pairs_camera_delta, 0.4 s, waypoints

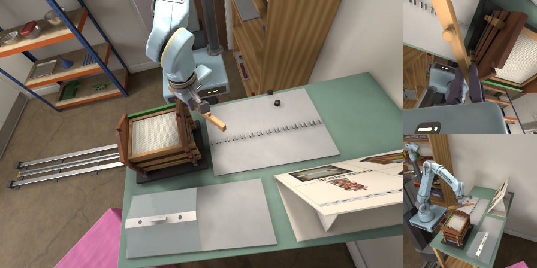R -25 -83 540, 19 48 86, -71 67 -22, 11. Base. Camera 650, -19 -48 -86

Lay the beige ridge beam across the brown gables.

position x=-63 y=-1 z=-32 rotation rx=-4.9 ry=-13.5 rz=-23.5 grip=-11 | base forward=+0 left=+0 turn_left=+0.0
